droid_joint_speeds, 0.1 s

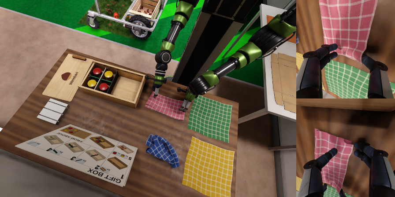R joints 6 -24 86 58 -17 108, 364 -221 30, 24 0 -97, -94 -25 -23, 40, tips 0 -29 145, 12 28 147, -12 28 146. L joints -40 4 67 10 -83 34, 394 -23 31, 40 -4 -92, -92 4 -40, 41, tips 0 30 145, 12 -28 146, -12 -28 146. Torso joints 843. Base. Camera 777 -179 813, -41 -8 -91, -34 94 7

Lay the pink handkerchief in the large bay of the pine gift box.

[0.15, -0.01, 0.29, -0.54, -0.57, 0.32, 0.68, 0.000, 0.000, 0.000, 0.000, 0.000, 0.000, 0.000, 0.000, 0.000, 0.09, -0.08, 0.30, 0.21, -0.23, 0.16, 0.68, 0.000, -0.014, -0.003, 0.000, 0.000, 0.000, 0.000, 0.000, 0.000, 0.000, 0.000, 0.000, 0.00]
